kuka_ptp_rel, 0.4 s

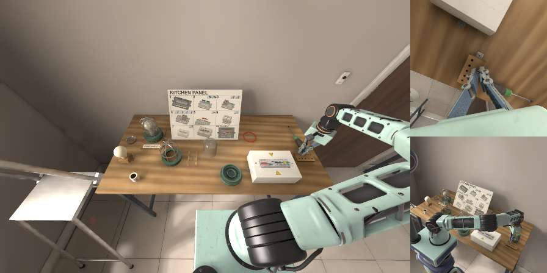R joints 82 67 60 86 -63 66 -140, 422 -413 44, -1 -2 -100, 74 67 -2, 7. Torso joints 415. Base. Head 0 50. Camera -3 135 687, 64 0 -77, 0 -100 0

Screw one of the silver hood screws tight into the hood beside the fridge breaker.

PTP_REL {A1 8.51, A2 -10.57, A3 7.21, A4 12.56, A5 0.83, A6 -3.42, A7 3.32}
GRIP(0.0)
